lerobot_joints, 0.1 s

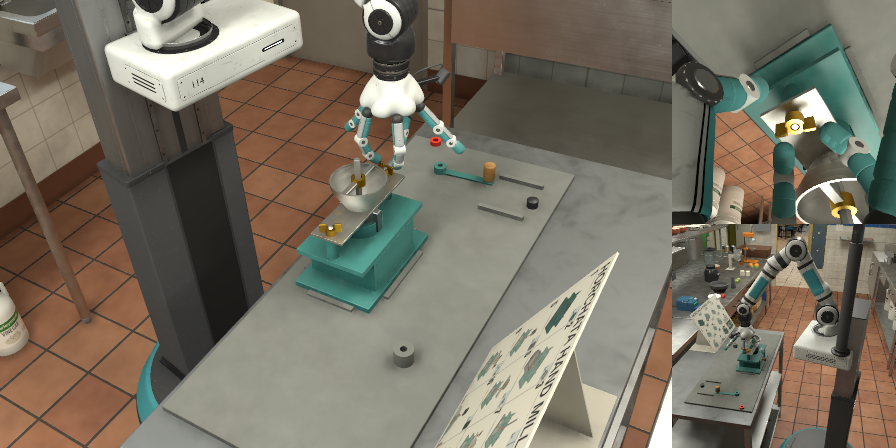R joints -16 23 123 -1 35 92, 476 116 184, -1 -2 -100, 26 -97 1, 51, tips 0 -31 147, 109 -36 132, 22 30 146, -19 26 147, -103 -34 137. Torso joints 853. Base. Camera 1179 -685 883, -57 53 -63, 72 69 -8
{"j1.pos": -15.9, "j2.pos": 23.1, "j3.pos": 122.9, "j4.pos": -1.3, "j5.pos": 34.5, "j6.pos": 92.2, "grip.pos": 32, "thumb_x.pos": 0.0, "thumb_y.pos": -31.3, "thumb_z.pos": 146.6, "index_x.pos": 109.3, "index_y.pos": -35.8, "index_z.pos": 132.4, "middle_x.pos": 21.7, "middle_y.pos": 29.6, "middle_z.pos": 145.9, "ring_x.pos": -18.9, "ring_y.pos": 25.8, "ring_z.pos": 146.6, "little_x.pos": -103.4, "little_y.pos": -33.9, "little_z.pos": 137.3, "t1.pos": 853.4, "forward.pos": 0.0, "left.pos": 0.0, "turn_left.pos": 0.0}

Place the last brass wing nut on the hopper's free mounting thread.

{"j1.pos": -19.2, "j2.pos": 21.3, "j3.pos": 121.3, "j4.pos": 0.2, "j5.pos": 37.6, "j6.pos": 81.3, "grip.pos": 45, "thumb_x.pos": 0.0, "thumb_y.pos": -42.3, "thumb_z.pos": 146.6, "index_x.pos": 112.5, "index_y.pos": -36.6, "index_z.pos": 129.4, "middle_x.pos": 27.7, "middle_y.pos": 37.6, "middle_z.pos": 145.9, "ring_x.pos": -24.9, "ring_y.pos": 34.7, "ring_z.pos": 146.6, "little_x.pos": -111.4, "little_y.pos": -36.6, "little_z.pos": 130.1, "t1.pos": 853.4, "forward.pos": -0.2, "left.pos": 0.2, "turn_left.pos": 0.0}
